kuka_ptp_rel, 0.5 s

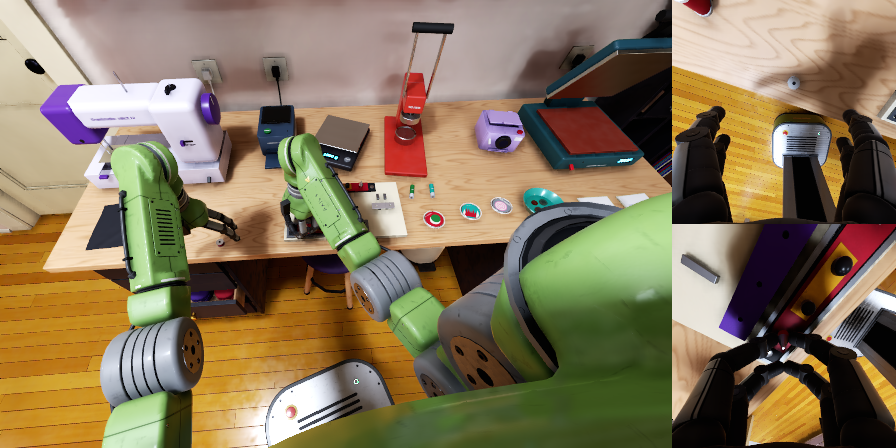R joints -10 -5 66 46 134 140 -59, 519 -88 38, -4 13 -99, -95 -30 0, 9, tips 18 -13 146, 18 12 146, -18 6 143, -18 -7 144. L joints -6 -4 80 36 122 146 -142, 535 146 95, 0 0 -100, 0 -100 0, 126, tips 18 74 147, 18 -74 147, -18 -74 147, -18 74 147. Torso joints 616. Camera 99 -26 690, 51 -21 -84, -37 -93 0

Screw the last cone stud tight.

R: PTP_REL {A1 -1.08, A2 1.86, A3 -12.94, A4 17.09, A5 -2.64, A6 -2.12, A7 65.05}
R: GRIP(0.0)
